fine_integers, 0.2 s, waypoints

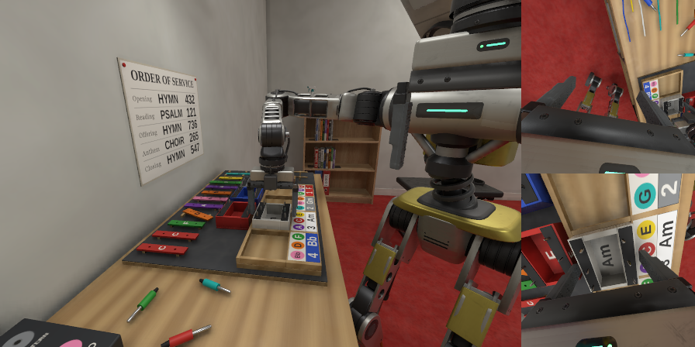R 389 -260 65, -1 0 -100, -73 69 0, 105. L 436 140 284, 0 0 -100, 26 -97 0, 110. Base. Camera 732 220 351, -51 -81 -29, -84 54 -3
38946,-26018,6452,12415,-28782,31,10535,43588,13999,28442,-31134,-4046,39,11000,0,0,0

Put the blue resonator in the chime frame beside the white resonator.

38884,-26463,9033,12418,-28806,40,10535,43621,13991,28424,-31134,-4047,40,11000,-61,0,-1
